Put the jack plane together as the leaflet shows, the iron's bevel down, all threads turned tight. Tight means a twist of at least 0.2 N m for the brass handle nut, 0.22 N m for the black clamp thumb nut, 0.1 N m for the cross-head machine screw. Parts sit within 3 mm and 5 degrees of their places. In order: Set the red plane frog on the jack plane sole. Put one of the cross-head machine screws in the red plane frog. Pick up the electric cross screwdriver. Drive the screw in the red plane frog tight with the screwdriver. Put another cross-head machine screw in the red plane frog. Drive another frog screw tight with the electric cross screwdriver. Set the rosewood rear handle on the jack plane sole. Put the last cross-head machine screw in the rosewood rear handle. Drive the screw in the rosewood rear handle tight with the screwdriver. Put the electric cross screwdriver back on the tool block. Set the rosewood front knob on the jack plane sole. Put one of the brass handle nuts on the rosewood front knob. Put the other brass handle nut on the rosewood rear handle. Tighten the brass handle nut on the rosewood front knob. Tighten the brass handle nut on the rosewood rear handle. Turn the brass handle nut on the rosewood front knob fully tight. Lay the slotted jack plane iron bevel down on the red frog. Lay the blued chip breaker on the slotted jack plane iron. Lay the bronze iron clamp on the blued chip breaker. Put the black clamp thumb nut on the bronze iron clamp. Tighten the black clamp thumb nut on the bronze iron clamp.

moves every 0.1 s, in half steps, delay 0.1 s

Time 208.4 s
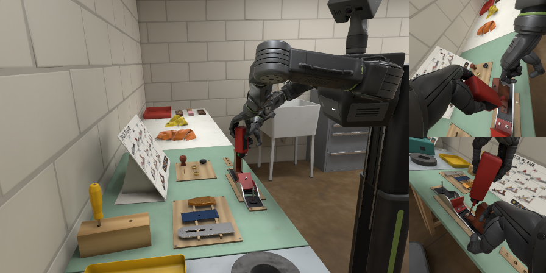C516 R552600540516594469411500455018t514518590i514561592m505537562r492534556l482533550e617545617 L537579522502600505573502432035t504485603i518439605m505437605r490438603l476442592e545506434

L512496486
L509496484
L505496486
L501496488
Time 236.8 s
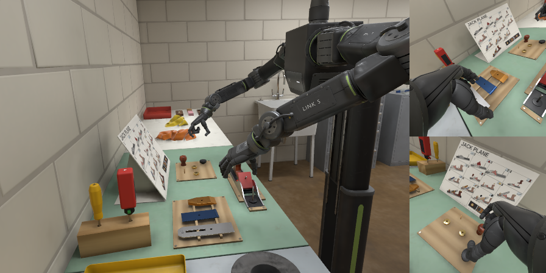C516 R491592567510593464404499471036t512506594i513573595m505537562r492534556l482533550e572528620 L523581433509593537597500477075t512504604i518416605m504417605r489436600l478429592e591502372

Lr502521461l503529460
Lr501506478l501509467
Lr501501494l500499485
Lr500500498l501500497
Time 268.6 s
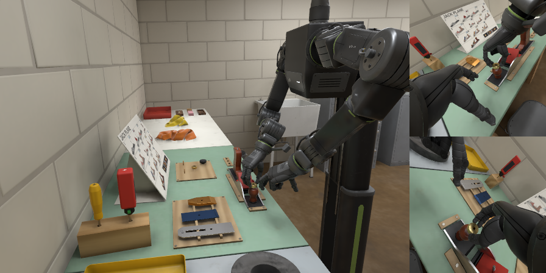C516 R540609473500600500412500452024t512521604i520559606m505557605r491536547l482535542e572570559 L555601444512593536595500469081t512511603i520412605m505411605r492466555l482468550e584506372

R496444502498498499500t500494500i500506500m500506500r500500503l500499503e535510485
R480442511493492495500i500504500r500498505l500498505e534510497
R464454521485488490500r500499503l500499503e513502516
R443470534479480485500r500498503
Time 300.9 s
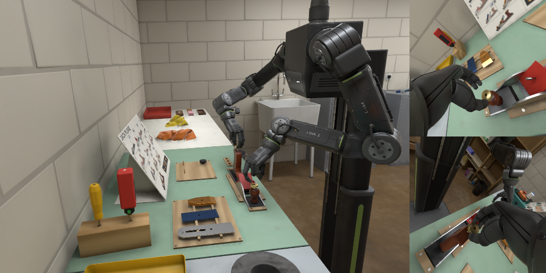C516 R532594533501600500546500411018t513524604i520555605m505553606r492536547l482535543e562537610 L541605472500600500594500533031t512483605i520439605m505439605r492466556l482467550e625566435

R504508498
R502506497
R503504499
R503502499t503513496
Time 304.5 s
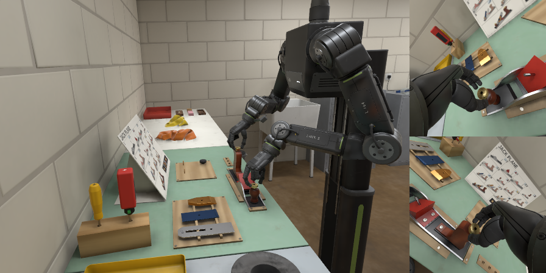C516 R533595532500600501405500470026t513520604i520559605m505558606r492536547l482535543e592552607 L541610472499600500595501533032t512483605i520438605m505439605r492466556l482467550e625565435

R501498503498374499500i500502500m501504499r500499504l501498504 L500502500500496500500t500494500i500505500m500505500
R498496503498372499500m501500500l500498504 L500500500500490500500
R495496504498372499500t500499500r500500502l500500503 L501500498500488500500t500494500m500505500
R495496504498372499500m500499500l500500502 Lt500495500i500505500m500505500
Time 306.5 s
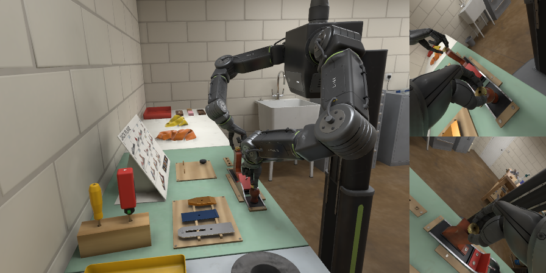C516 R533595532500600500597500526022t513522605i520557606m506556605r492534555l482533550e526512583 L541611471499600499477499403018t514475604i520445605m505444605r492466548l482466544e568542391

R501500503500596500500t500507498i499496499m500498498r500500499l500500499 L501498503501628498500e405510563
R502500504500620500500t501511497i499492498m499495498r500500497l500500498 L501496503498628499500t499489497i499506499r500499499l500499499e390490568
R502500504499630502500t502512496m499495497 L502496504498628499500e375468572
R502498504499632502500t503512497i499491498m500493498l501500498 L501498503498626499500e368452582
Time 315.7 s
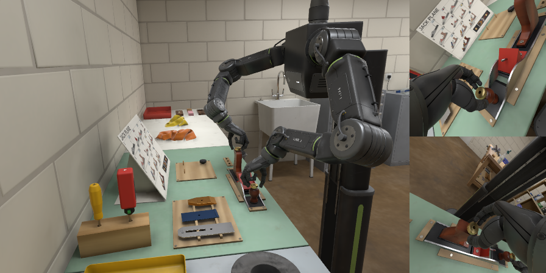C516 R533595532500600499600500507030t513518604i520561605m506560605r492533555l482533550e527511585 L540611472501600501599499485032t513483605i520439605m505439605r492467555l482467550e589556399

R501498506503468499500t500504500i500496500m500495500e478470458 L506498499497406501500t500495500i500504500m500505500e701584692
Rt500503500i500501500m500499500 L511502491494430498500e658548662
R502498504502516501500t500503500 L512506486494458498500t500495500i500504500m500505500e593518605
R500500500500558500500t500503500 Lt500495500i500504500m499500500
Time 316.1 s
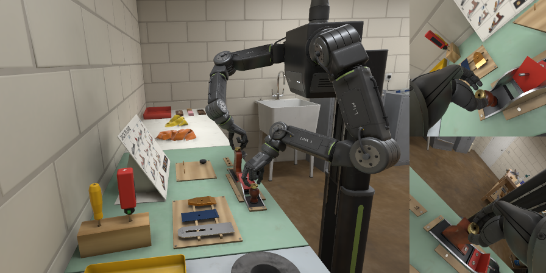C516 R533595533500600500597500526023t513522604i520559605m506557606r492533555l482533550e524507580 L541610473500600502595500532025t513479605i520442605m506441606r492467555l482467550e615567424

R500500500500596500500i500497500m499497499e532506570 L502504494497512501500t500496500i500504500m500501499e526496511
R502500501500620500500t501506498i500494499m499494498r500500498l500500498 L502500497497554501500t500499499i501500500m500502499e520482470
R503498502500630500500t501506498i500494499m499492498l501500498 L504498498499590502500t500495498i500501499m500504499r500499499l500500499
R503498502500632500500t501508498i499495499m500493498r500500497e559498594 L504498498499614502500t500489497i499503499m500506499r500500498l500500498
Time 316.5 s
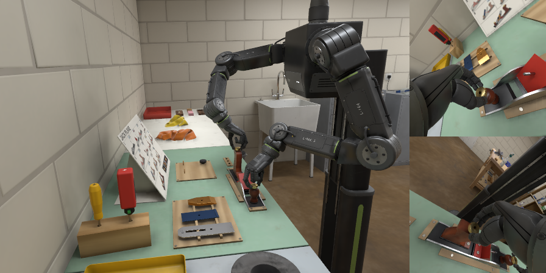C516 R533595533500600501597500478020t513524604i520558605m505556605r492533554l482533549e530508592 L541611472501600500597499523021t513477604i520443605m505442605r492467555l482467550e618565422

R502498501498612499500t501509498i499495499l501500498 L502498497501602503500t500488497i499506499m500507498r500500497l501500498
R500498500498574499500t502511497m500494498r500500498 L502498494502568501500i499506499l501500498
Rr500500498l500500498 Li499506499m500508498r500500498l501499498
Rr500500498l500500498 L502498497500512500500r500500498l500500498
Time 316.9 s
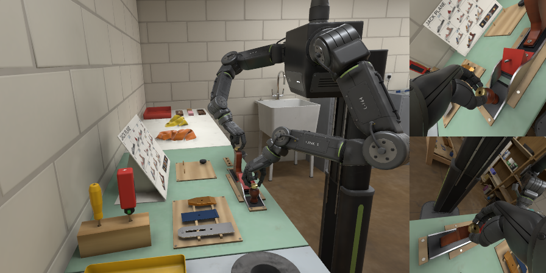C516 R533595533501600501571500429019t512524604i520557605m505555605r492533552l483533547e537508602 L541611472500600500596500473018t515475604i520444605m505443605r492466552l483467547e610559406

R503498499t501508498r500500498 Lt498489497r500500498l500500498
Rr499500498l500500498
R503498499499506502500l500501498 L502500497500506500500m500507497r500500498l500500498
R503498499502540501500r500501498e526502530 L501500498500538500500
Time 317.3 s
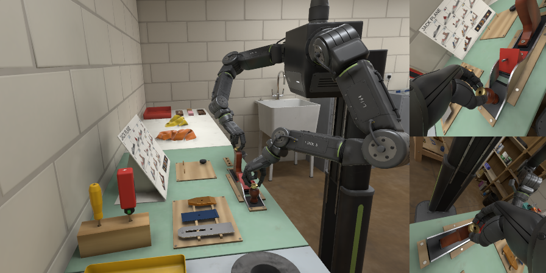C516 R533595533501600500568500427019t513524604i520557605m505555605r492533549l482533545e537508602 L541611472500600500595500470018t515475604i520444605m505443606r492467550l482467545e609558405

R503500499502580501500e548508550 L501500498500576500500
R504500501502610501500e568512566 L501500498500604500500t497489496r499499499l500499499
R504500501499622502500t501510497i499495499r499501499l500501500e578522566 L501498496500616500500
R506498499497626501500t501512497i499494499m500493498e602554568 L501498496501620498500
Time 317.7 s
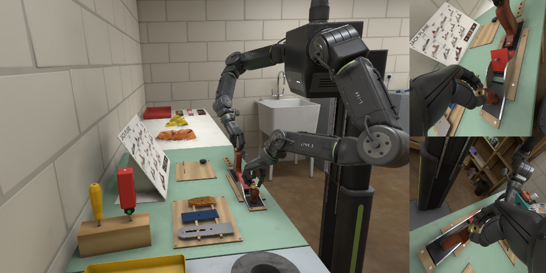C516 R533596533500600502534502406019t513524604i520556605m505555605r492534548l482534543e546509611 L541611472499600500577500436018t513476604i519446605m505444605r492466549l482466544e594551393

R506498499497628501500r499501500 L499498494501622498500i500503499r500499499l500499499
R506498499497632501500r500501500l500501499 L497498493501624498500
R503498499498634503500t504514496i499497499 L497498493500624500500
R502498501498636506500 L496498495500624500500e400480521
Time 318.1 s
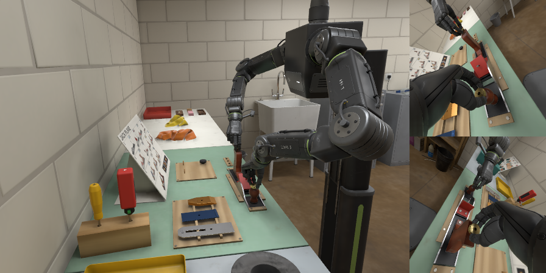C516 R533596533502600502466503406018t510523604i520555605m505554605r491535547l482535543e562521618 L541611472500600499520499402018t513476604i520447605m506444605r492465548l482465543e573540388

R500498500498638506500 L497496498501626498500
R501498498498638506500 L497496501501628498500r500499499
R501498496498632506500t503510498m500494498 L497498501502628497500
R500496493497602505500t501504499i500498500m500498499e534602443 L499498502501628498500
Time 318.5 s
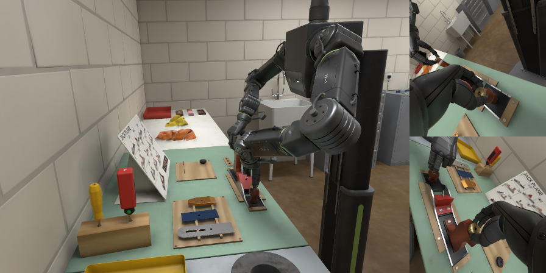C516 R533596533502600501412502453019t512524604i519556605m505555606r492535547l482535542e570536615 L541611471499600499454499411018t513476604i520446605m506444605r492465547l482465543e560541394

R501496496499568504500t499500500i500501500m500501500e556594451 L499496504499628497500e398496573
R503498499t500500499i500502500m500502500e557568466 L499496504498628499500e382472579
R503500502502512501500t501500499i500504500m500503500 L499496504498628499500e373450590
R502500504502470501500t501500500i500504500m500503500 L499498504498628499500e376438599
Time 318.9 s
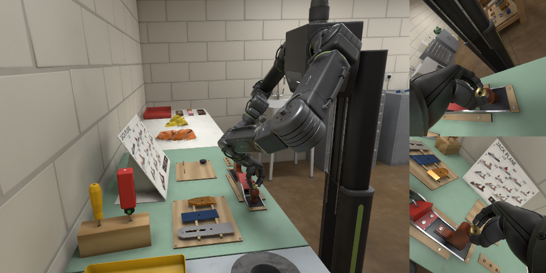C516 R533595532500600500401500488023t510521604i519557605m505556606r492535547l482535542e577548609 L540611471499600501408499461018t514476604i520446605m506445605r492464547l482465543e544538405

R502500504500426500500t501497500i500504500m500504500 L501498506498624499500t498490498i500502500m500504499e385430608
R504500505500392500500i500502500 L501498503497596501500t499496500i500501500m500502500e412438590
R503500507498376499500t501498500 L502496501496562499500t499500500i499500500m500499500
R503498507498370499500m500502500r500500501l500499501 L502498501497532501500t499501500i500499500m500499500
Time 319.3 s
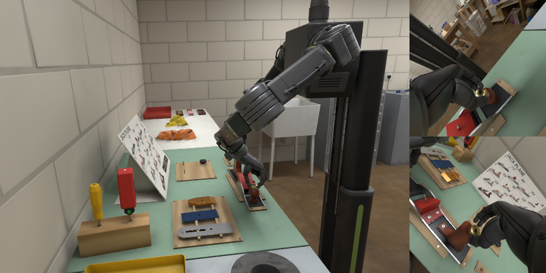C516 R533596532500600501412501452029t511518604i519561605m505560606r492535547l482535542e575538616 L540611472499600501402499522019t516477604i520445605m506444605r492464547l482465543e529529419

R501496503497370498500r500498503l501498502 L503498499498510499500t499502499i500499499m500498499e486486517
R497494501496370499500t501499500r500499505l500499503 L501498498500472500500t499502500i500498500m500497500
R496494499496370499500i500501500r500499503l501498504 L501500496500430500500t499504500i500497500m500496500
R496494499496370499500r500500502l500499505 L501500496500396500500
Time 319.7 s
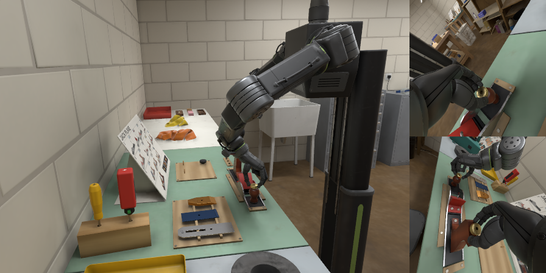C516 R534596533501600502466502406031t512518604i519561605m505562606r492534551l482534545e566525619 L540611472499600500403499523025t515479604i520443605m506442605r492464547l482465543e529527418

R497494498498368499500r500500502l500499503 L503500495500382500500t500502500i500498500r500500501l500500501
R498494496497368498500l500500502 L502498497502376501500t499501500i500498500m500499500r500500503l500501502
R501494496497366498500r500500502l500500501 L502498497502374501500r500503504l501502503e564494411
R501494496498366496500r500500502l501500501 L502498497503374499500r500502505l500501504
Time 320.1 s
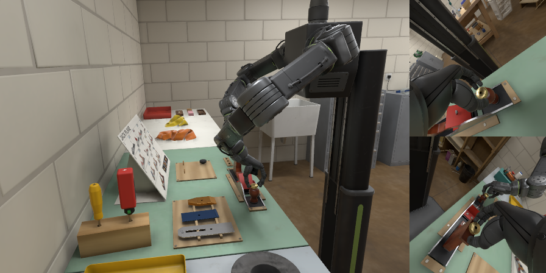C516 R533596533499600502535502406032t512517604i519562605m505562606r492534553l482533549e553523612 L540611472499600499408499461030t514482604i520440605m506439605r492464549l482466544e538528405

R501496496499366497500e415508419 L502498497503374499500t499501500r500501502
R502496497499366497500r500500502e403482409 L504498498503374499500r500500502l500500502
R502496497499366497500r500500501e392448396 L504498498502374501500r500500502
R502496497501366498500e388420381 L506498499502374501500l500500501
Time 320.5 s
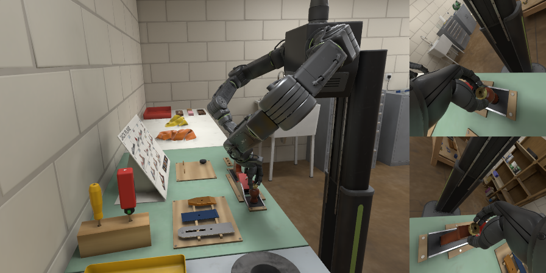C516 R533596533499600500589500454032t512517604i519562605m505562606r492534555l482533550e539521599 L540611471500600498454498411031t513483604i520439605m506439605r492466552l482467547e548526393

R500496500503370499500t500501500i501499500m501497499e395404370 L506496502504374501500r500500502l500500501
R499498502503398499500t500504500i501496500m501494499e423420389 L507496505504376501500r500500502l500500501
R499496504503432499500i500496500e452442421 L507496505503374502500l500500501
R501498506t500504500i500496500m500495500 L503496502502374504500l500500501
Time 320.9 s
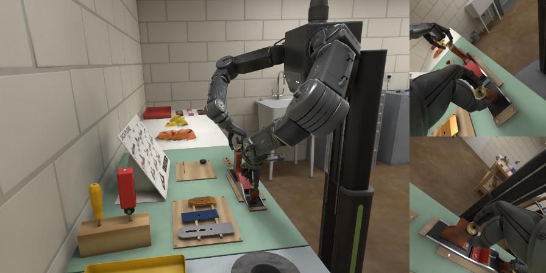C516 R533596532500600499599500517027t512519604i520560605m506558605r492534555l482533550e525509582 L541611471502600499520498402031t513483604i520439605m506439605r492466555l482467548e564533387

R501498506502490501500t500503500i500501500m500496500 L499496502501372506500l501500501
R501500506500532500500t500503500i500501500m500501500 L497496501501370506500
R499500504500574500500t500503500e523502552 L497496501501370506500
R499500504500608500500t500503500 L498498499499370504500
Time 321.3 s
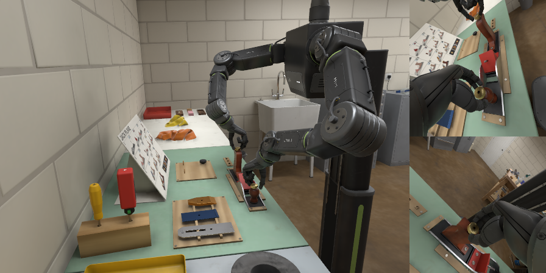C516 R533595532500600500598500518023t512523604i520560605m506557605r492534555l482533550e526508583 L541611472502600500577498436031t513483604i520439605m506439605r492466555l482467549e581545389

R502500504500624500500i500497499m500496499e545498587 L499496502499372504500
R504500505500624500500t501507498i499495499m499493498r500500498l500500498 L499496504499380504500e598598609
R505498503500616500500t501511497i499493499m499492498 L500494507499390504500e656600658
R503498502498612499500i499495499r500500497e560504582 L504498501498404503500t500496500i500504500m500504500e682582686
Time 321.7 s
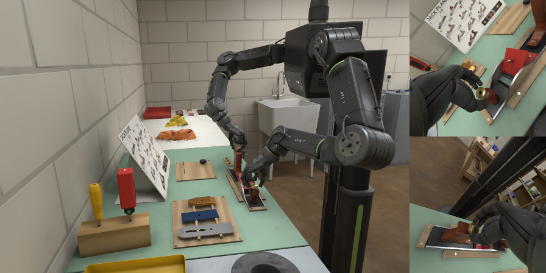C516 R533596533500600501590501456020t512525604i520558605m505556605r492534554l482533549e533507596 L540611472500600502600500498031t513483604i520439605m506439605r492466555l482467549e596560404

R503498502497616501500t503512496m500493498l501500498 L510502492496428499500t500495500i500505500e656552665
R505500503497624501500i499495499r500500498e579516583 L511504488494454498500m500505500e599522614
R505500503499628502500r500500498l501500498e582518578 L508504491496476499500t500496500i500505500m500505500e547508562
R507498500498628499500t504511497r500500498l500500498e590534574 L503502495497500501500t500496500m499500500e524500521
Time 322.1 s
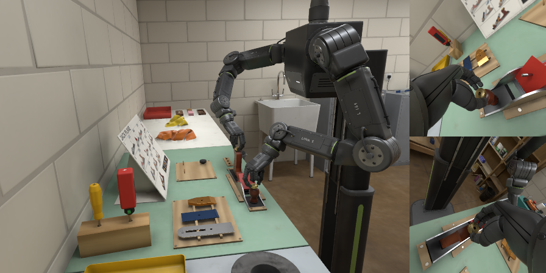C516 R532596533499600501546501411018t511526603i520557605m505554605r492534552l483533547e543508609 L541611472500600501594500535023t513478604i520444605m506442605r492466555l482467549e616567425

R509498497498626499500e606560568 L505502496497540501500i499500500e523488484
R509498497497626501500i499493498r500500498l500500498e615582555 L504500498497578501500t500497499i499502499m500503499e506474439
R509498497499630502500e614592539 L504498498499606502500t500492497i499505498m500506498r500500498l500500499
R507498497498634503500i500496499r500501498l500501499e598590519 L503498495501618503500t501488497i499508498m500508498l500500498
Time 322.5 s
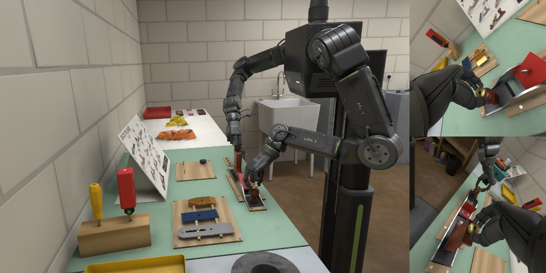C516 R533596533501600502479502402018t510525604i519556605m505554605r492534550l482533544e559519618 L541611472500600499599500514020t513477604i520444605m505443605r492466555l482467549e617564419

R502498497498636506500 L502498494502624501500t500488497r500500497
R501498496498636506500 L502498494501626498500i499505499l500500498
R501498496498636506500t506512496r499501499l500501499 L502498494501626498500t498489497r500500498l500500498
R502496494497628505500t505509498i499497500m500496499r500501499 L502498494501626498500r500500498
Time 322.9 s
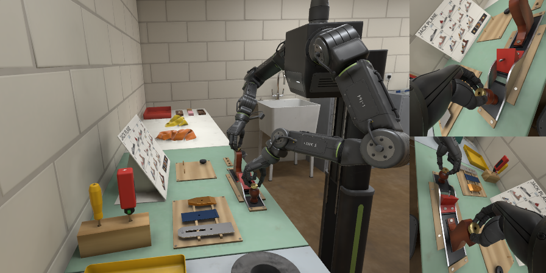C516 R533596533502600502420502440018t509525604i520556605m505554605r492535548l482534544e569533616 L541611473500600499586500448017t515476604i520448605m505444605r492467553l482467547e600554397

R503496492497596505500t501503500i500499500m500499500r500500499l500499500e530594446 L500498493501626498500i500503499r500500498l501499498
R503496495498562503500t499500500i500501500m500501500r500499501l500499501e542578456 L497498491501624498500
R502498497t500499500i500502500m500502500r500499501 L495496489501624498500t498488496m500507497r500500498l500499498
Ri500503500m500502500 L494496491503616499500
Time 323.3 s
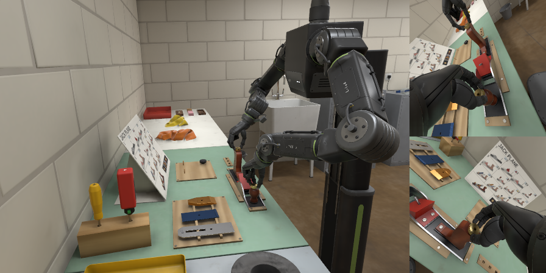C516 R533595533500600499401500487021t508523604i520557605m505556605r492534548l482533544e575546610 L542611472500600499533499406015t516475604i520449604m505445605r492467550l483466545e577542388

R501500498502504501500t502498500i500503500m500502500 L493496495503584499500
Rt501497500i500503500m500503500 Lt495491497m500508497r500499498l500499499
Ri500501500
Ri500499500
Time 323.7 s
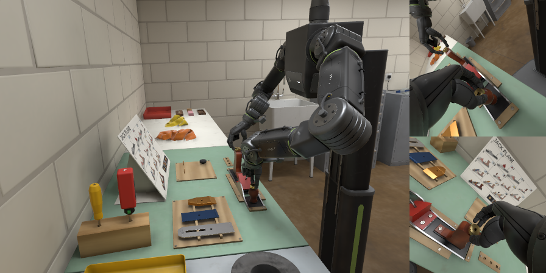C516 R533596532500600500400500490027t509520604i520560605m505559605r492534548l482533544e575547609 L541611471500600500490500400015t516474604i520448604m505444605r492466548l482465544e568539389

Rt501498500i500499500m500502500r500500502l500500502
Rt502498500i500501500r500500503l500500503 Lt494491497i500501500r499499499
Rt503498500r500499503
Rr500498503l500501503
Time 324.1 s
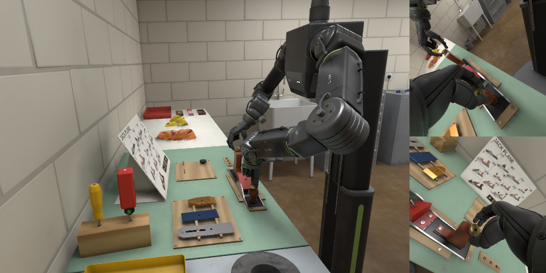C516 R533595532500600500400500490030t511518604i520560605m505561605r492534551l482533546e575547609 L541611471500600500489500401015t515474604i520448605m506444605r492465547l482465543e568539389

R501500503r500499503
Rr500500502l500500501
Rr500501502l501499502
Rr500501502 L497496501t494491497m499509497r500499500
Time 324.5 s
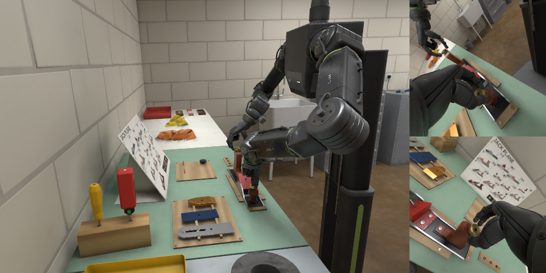C516 R533596533500600500400500490031t512518604i520561605m505561605r492533554l482533549e575547609 L541611471500600500489500401016t515474604i520449605m506444605r491465547l482465543e568539389

hold
hold
R502500501500460500500 L497498501499540502500
R502500501500420500500 L497498501499578502500
R501500503500386500500 L496498502500610500500
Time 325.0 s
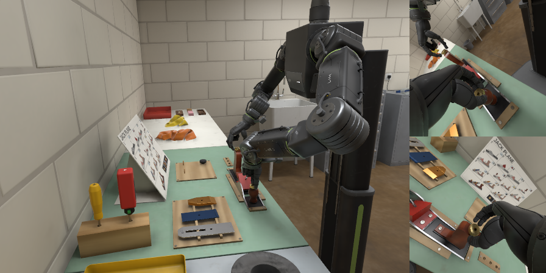C516 R533596532500600501402500481031t512518604i520561605m505561605r492534556l482533550e575543612 L541611471500600500481500402016t514474604i520449605m505443605r491464547l482465543e565539390

R501498506498372499500 L495496504500622500500
R499498504498368499500 L497496505501626498500
R499496504497368498500 L497496508500628500500t494490497i500499500e402496576
R497494505496370499500 L499496509500628500500e384472583
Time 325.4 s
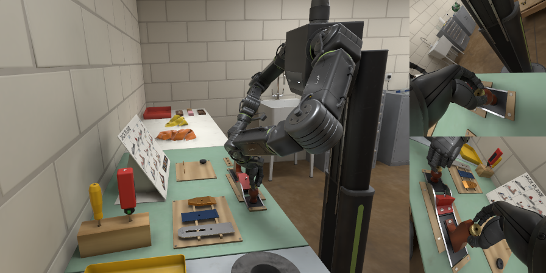C516 R534596532501600502436502423031t512518604i520561605m505561605r492534556l482533550e570529618 L541611471499600500426500433016t514476604i520449604m505445605r491464547l482465543e553541399

R494494505496370499500 L499496509498628499500e373450592
R494494505496370499500 L500496507498628499500i499503499m500505497e375436601
R495494504496370499500 L501496506498622499500t495491497i499503499m500504498e387432607
R499494502497368498500 L501496506497594501500t498497499i500501500m500502500e416444590
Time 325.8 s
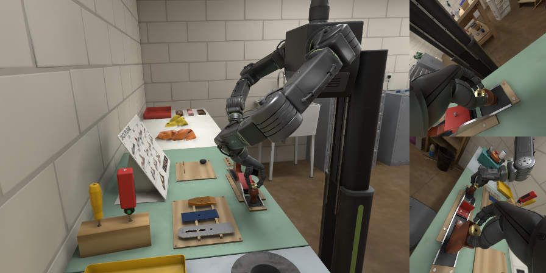C516 R533596533500600502502502400031t512518604i520561605m505561605r492534556l482533550e557520616 L540611471499600501400499496017t514477604i520449604m505445605r491464547l482465543e534533413

R503494499497368498500 L502496504497560501500t500501500i500499500m500500501e446460565
R504494498497366498500 L502496504497530501500i500498500m500499500
R502494497498366496500 L503498499498506499500t499501500i500498500m500499500
R501494496499366497500e413492408 L502498497498466499500t500502500i500498500m500498500e496482488
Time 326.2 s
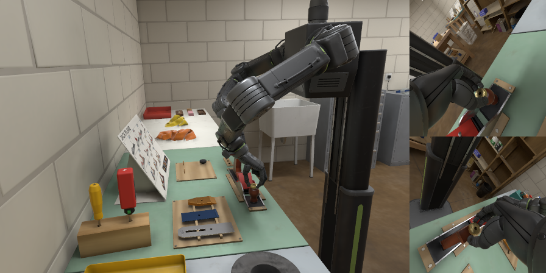C516 R533596534499600500568501426031t512518604i520561605m505561605r492534556l482533550e545521606 L540611472499600500404499530022t515479605i520446605m505444605r491464547l482465543e528528421

R500496493501366498500e400462392 L501500496500426500500t499504500i500495500m500495500r500501501l500501501
R499496494501366498500e393426377 L501498496500396500500t499504500i500494500r500501504
R499498497503372499500t500502500i500498500m500497500e403416373 L502498497502382501500r500501503l500501502e546496415
R500496500503402499500t500504500i500496500m500495500e431428396 L502498497502376501500t499501500r500501506l501501505
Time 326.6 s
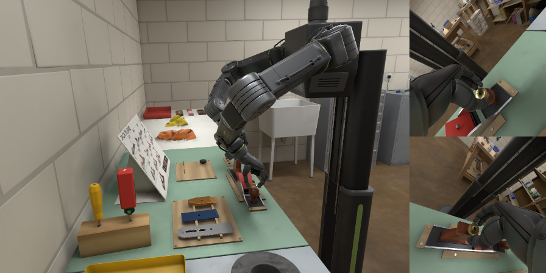C516 R533596532500600499600500490031t512518604i520561605m505561605r492534556l482533550e529513589 L540611472500600499400500492030t514483605i520441605m505439605r492465549l482465544e531526412

R501496503503436499500 L504498498502374501500l501501504
Rt500503500i500501500m500495500 L504498498503374499500l500500503e566492414
R501498506502494501500t500503500m500496500 L502498501503374499500r500500502l500500501
R501500503500536500500e508498520 L502498501502374501500l500500501
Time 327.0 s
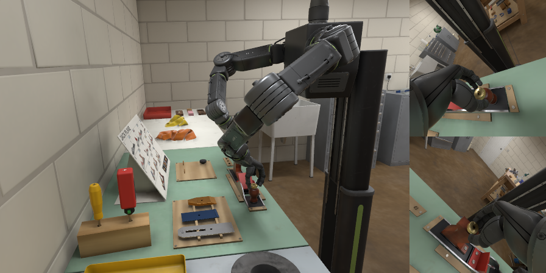C516 R533595532500600500597500526023t513522604i520560605m505555605r492534556l482533550e525508581 L540611471499600499427499431032t513483605i520439605m505439605r492466554l482466548e541525399

R501500503500578500500t500503500m500500499 L503498499502374501500l500501502
R501500503500610500500t500499500m500499499e537504577 L506498502503374499500l500500501
R502500504500626500500t501504499i500498500m500496499r500500499 L508496506504374501500l500501501
R502500504500632500500t501509498i499495499m500494498r500500498l500500498e556498595 L508496506504374501500
